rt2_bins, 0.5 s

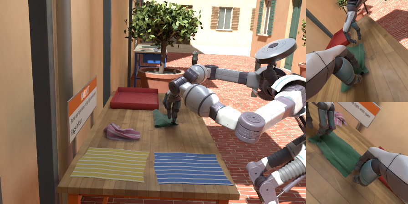R 760 -103 891, 4 0 -100, 97 26 4, 19, tips 21 38 153, 30 78 155, 6 78 154. L 766 144 907, 2 -3 -100, -23 97 -3, 28, tips 21 -33 154, 30 -81 154, 6 -80 155. Base. Camera 882 1900 1459, 0 -97 -26, -100 -2 4

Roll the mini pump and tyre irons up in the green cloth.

0 131 129 144 130 129 131 193 128 127 128 128 129 128 128 129 128 141 123 139 130 130 187 181 129 129 128 128 125 128 128 125 128 128 128 128
